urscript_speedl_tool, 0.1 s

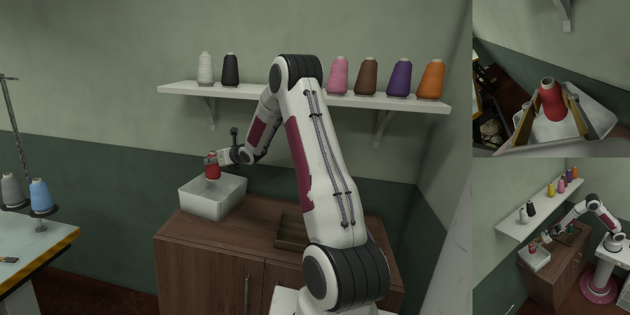R -80 426 1068, -51 43 74, 83 1 56, 45. Camera 1424, 1 36 93, 100 -3 0

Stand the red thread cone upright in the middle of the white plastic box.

speedl(in_tool([-0.137, 0.001, 0.061, 0.00, 0.00, 0.00]), a=5)
rq_move(192)
